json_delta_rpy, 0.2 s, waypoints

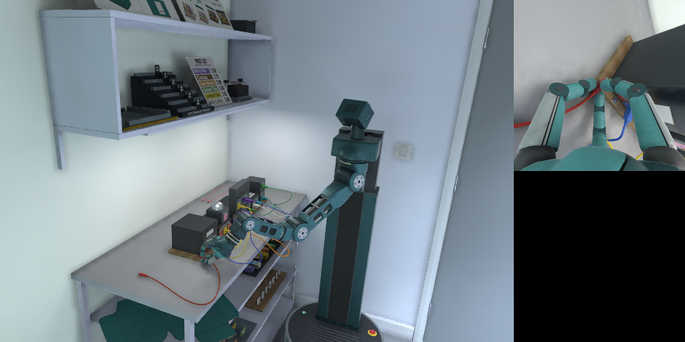R 550 -482 868, -6 -77 -64, -89 -25 38, 10, tips 0 -14 152, 9 5 151, -14 8 152. Base. Camera 1726 223 1671, -88 -37 -30, -39 92 4

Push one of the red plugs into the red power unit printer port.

{"arm": {"position": {"x": 0.0, "y": 1.6, "z": -7.0}, "rotation": {"roll": -1.2, "pitch": 0.6, "yaw": -2.0}, "thumb": {"thumb_x": 0.0, "thumb_y": -1.0, "thumb_z": 0.0}, "index": {"index_x": 0.4, "index_y": 0.6, "index_z": 0.1}, "middle": {"middle_x": 0.5, "middle_y": -0.3, "middle_z": -0.6}}, "base": {"forward": 0.1, "left": 0.0, "turn_left": 0.0}}
